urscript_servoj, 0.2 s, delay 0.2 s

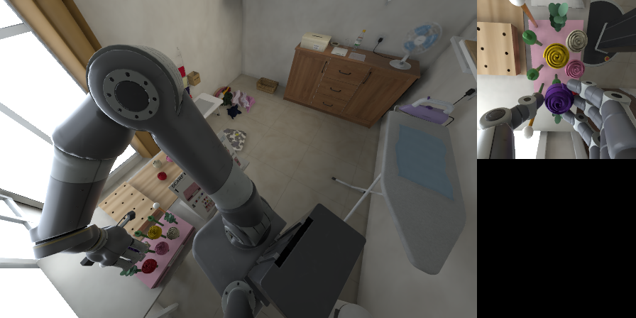R joints -6 25 54 124 -43 52 -128, 312 338 1027, -1 -1 -100, -97 -23 2, 50, tips 0 -34 175, 30 26 177, 0 39 179, -30 22 177. Torso joints 837. Base. Camera -9 107 1695, 41 -40 -82, -70 -71 0
servoj([-0.1042, 0.4412, 0.9427, 2.1719, -0.7435, 0.9123, -2.2401])
rq_move(172)
set_thumb([0.000, -0.034, 0.175])
set_index([0.030, 0.026, 0.177])
set_middle([0.000, 0.039, 0.179])
set_ring([-0.030, 0.022, 0.177])
set_torso([0.837])
set_base([0.000, 0.000, 0.0000])

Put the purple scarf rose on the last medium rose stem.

servoj([-0.1230, 0.4644, 0.9169, 2.1860, -0.7665, 0.8688, -2.2003])
rq_move(196)
set_thumb([0.000, -0.024, 0.173])
set_index([0.030, 0.023, 0.177])
set_middle([0.000, 0.028, 0.177])
set_ring([-0.030, 0.022, 0.176])
set_base([0.000, 0.000, 0.0003])
